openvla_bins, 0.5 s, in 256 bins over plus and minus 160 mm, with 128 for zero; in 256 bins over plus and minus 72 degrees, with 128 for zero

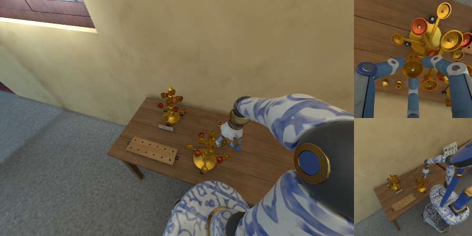R 238 121 628, 1 63 77, -84 -41 35, 33, tips 0 -24 146, 21 12 146, -20 12 146. Base. Camera 828, 0 -63 -77

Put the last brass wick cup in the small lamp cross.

128 139 142 128 128 128 31 128 128 128 128 128 128 128 128 128 128 128 128
